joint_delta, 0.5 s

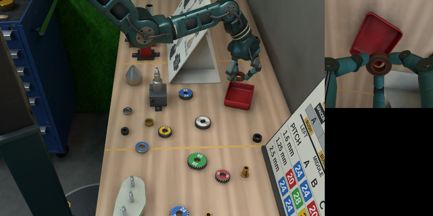R joints 6 29 68 -24 -65 -136, 590 -87 106, 2 5 -100, -71 71 2, 34, tips 0 -25 151, 22 13 151, -21 12 151. Torso joints 841. Base. Camera -55 -833 858, 31 66 -68, 89 -45 -3

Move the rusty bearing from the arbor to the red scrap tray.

R503530288452671595486t500529484i467484479m535484476 B500500500
